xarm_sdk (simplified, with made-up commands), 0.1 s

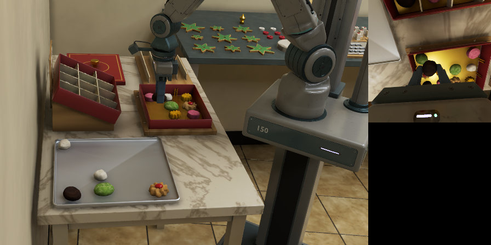R 233 -382 79, 1 0 -100, -81 -59 -1, 37. Base. Camera 1488 283 755, -80 -37 -47, -46 88 10
arm.set_servo_cartesian([233.0, -381.8, 79.0, -179.6, -0.1, -54.2])
arm.set_gripper_position(287)
base.move(0.0, 0.0, 0.0)

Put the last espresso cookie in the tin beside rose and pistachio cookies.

arm.set_servo_cartesian([194.5, -411.9, 69.6, -179.8, -0.1, -54.1])
arm.set_gripper_position(268)
